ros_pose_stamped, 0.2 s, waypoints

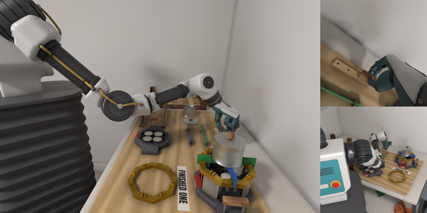R 587 -472 77, 3 -3 -100, 74 -67 4, 9, tips 15 33 124, 25 57 126, 6 57 125, -10 42 56, -22 41 51. Base. Camera 27 -773 391, 57 75 -35, 80 -60 1
pose: {position: {x: 0.5869, y: -0.4722, z: 0.0771}, orientation: {x: 0.914, y: 0.406, z: 0.006, w: 0.018}}
gripper: {position: 0.0087}
thumb: {thumb_x: 0.0153, thumb_y: 0.0333, thumb_z: 0.1241}
index: {index_x: 0.0247, index_y: 0.0566, index_z: 0.1258}
middle: {middle_x: 0.0059, middle_y: 0.0575, middle_z: 0.1248}
ring: {ring_x: -0.0101, ring_y: 0.0421, ring_z: 0.0561}
little: {little_x: -0.0218, little_y: 0.0415, little_z: 0.0512}
base: {forward: 0.0000, left: 0.0000, turn_left: 0.000}

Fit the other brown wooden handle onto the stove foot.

pose: {position: {x: 0.5858, y: -0.4721, z: 0.1139}, orientation: {x: 0.913, y: 0.407, z: 0.009, w: 0.016}}
gripper: {position: 0.0000}
thumb: {thumb_x: 0.0172, thumb_y: 0.0525, thumb_z: 0.1178}
index: {index_x: 0.0221, index_y: 0.0457, index_z: 0.1216}
middle: {middle_x: 0.0054, middle_y: 0.0501, middle_z: 0.1213}
ring: {ring_x: -0.0105, ring_y: 0.0417, ring_z: 0.0561}
little: {little_x: -0.0214, little_y: 0.0416, little_z: 0.0510}
base: {forward: 0.0001, left: 0.0001, turn_left: 0.000}
